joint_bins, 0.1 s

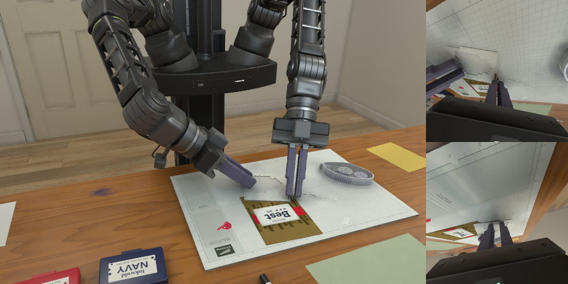R joints 26 65 24 62 8 58 -105, 649 -112 23, 7 75 -66, -100 9 0, 16. L joints -16 61 -5 79 -5 8 -13, 718 -39 22, 53 -33 -78, 48 88 -5, 6. Torso joints 499. Camera 1189 -362 412, -85 27 -45, 31 95 -1

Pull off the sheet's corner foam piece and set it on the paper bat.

128 128 128 128 128 128 128 37 128 128 128 128 128 128 128 7 128
